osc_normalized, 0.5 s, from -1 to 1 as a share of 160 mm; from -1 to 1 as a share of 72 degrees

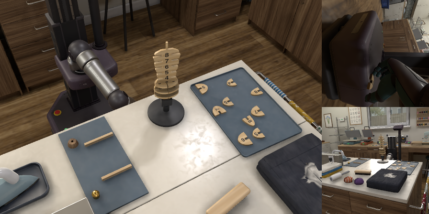R 152 169 269, -70 16 -69, -31 -95 9, 55, tips 14 -3 124, 21 65 124, 4 69 125, -13 64 122, -28 66 110. Base. Camera 1468 -357 1950, -56 34 -75, 51 86 1

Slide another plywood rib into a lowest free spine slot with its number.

[0.003, -0.003, 0.012, 0.015, -0.003, -0.002, -0.05, 0.002, 0.044, -0.002, -0.001, 0.110, 0.007, 0.000, 0.069, 0.006, 0.006, 0.100, 0.000, -0.001, 0.076, 0.000, 0.000, 0.000, 0.000]
